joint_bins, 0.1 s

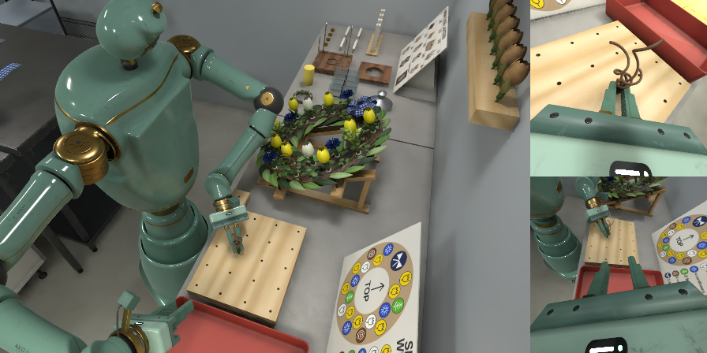R joints 81 91 -79 87 -65 101 -150, 391 -436 254, 13 81 -57, 91 13 39, 34. L joints 85 -4 -130 103 17 -65 -52, 381 -150 24, 53 -62 -57, -76 -65 1, 11. Torso joints 365. Base. Camera 661 -641 971, -24 62 -75, 94 34 -1

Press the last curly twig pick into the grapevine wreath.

128 128 128 128 128 128 128 78 130 128 129 130 130 127 128 15 128 128 128 128
